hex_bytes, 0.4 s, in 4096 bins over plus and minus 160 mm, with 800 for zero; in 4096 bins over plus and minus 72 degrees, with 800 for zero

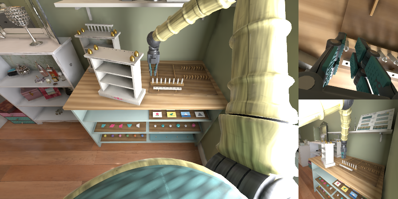R 27 506 759, 0 100 0, 100 0 -3, 20. Base. Camera 614, 0 73 69, 100 0 0

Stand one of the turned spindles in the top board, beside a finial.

80680F97A7F380080DD29800800800
